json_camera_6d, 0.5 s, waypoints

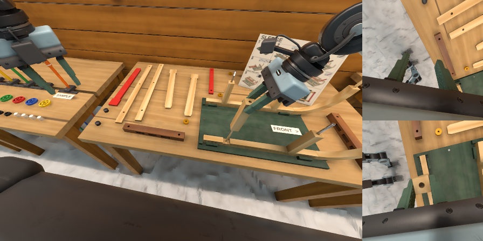R 200 -45 362, -39 51 77, 17 -78 60, 27. L -325 -99 336, 0 61 79, 77 -51 39, 52. Base. Head 10 52. Camera 514, 0 -61 -79
{"right": {"position": [0.200, -0.045, 0.362], "rotation": [-0.905, -0.367, -0.218, 0.171, -0.780, 0.602], "gripper": 0.027}, "left": {"position": [-0.325, -0.099, 0.336], "rotation": [-0.641, -0.606, 0.471, 0.767, -0.508, 0.391], "gripper": 0.052}, "base": [0.000, 0.000, 0.000], "head": [0.178, 0.910]}

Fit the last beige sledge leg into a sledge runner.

{"right": {"position": [0.200, 0.010, 0.432], "rotation": [-0.904, -0.367, -0.217, 0.172, -0.779, 0.602], "gripper": 0.000}, "left": {"position": [-0.325, -0.099, 0.336], "rotation": [-0.641, -0.606, 0.470, 0.767, -0.509, 0.391], "gripper": 0.052}, "base": [0.000, 0.000, 0.000], "head": [0.178, 0.910]}
